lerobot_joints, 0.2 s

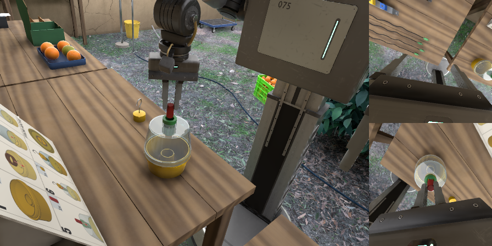R joints 116 20 -111 115 -69 17 136, 466 -144 1029, 0 0 -100, 73 -68 0, 17. L joints 134 26 -130 88 -74 39 143, 560 294 1159, 0 0 -100, 0 -100 0, 110. Torso joints 745. Base. Camera 864 226 1340, -65 -52 -56, -67 74 9
{"right_j1.pos": 116.3, "right_j2.pos": 20.3, "right_j3.pos": -111.5, "right_j4.pos": 115.3, "right_j5.pos": -68.9, "right_j6.pos": 17.2, "right_j7.pos": 136.5, "right_grip.pos": 15, "left_j1.pos": 133.6, "left_j2.pos": 26.3, "left_j3.pos": -129.9, "left_j4.pos": 88.0, "left_j5.pos": -74.5, "left_j6.pos": 38.7, "left_j7.pos": 143.2, "left_grip.pos": 100, "t1.pos": 745.1, "forward.pos": 0.0, "left.pos": 0.0, "turn_left.pos": 0.0}

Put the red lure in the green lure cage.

{"right_j1.pos": 114.3, "right_j2.pos": 20.2, "right_j3.pos": -112.1, "right_j4.pos": 115.4, "right_j5.pos": -68.3, "right_j6.pos": 14.8, "right_j7.pos": 136.6, "right_grip.pos": 10, "left_j1.pos": 133.6, "left_j2.pos": 26.3, "left_j3.pos": -129.9, "left_j4.pos": 88.1, "left_j5.pos": -74.5, "left_j6.pos": 38.7, "left_j7.pos": 143.2, "left_grip.pos": 100, "t1.pos": 745.1, "forward.pos": 0.0, "left.pos": 0.0, "turn_left.pos": 0.0}
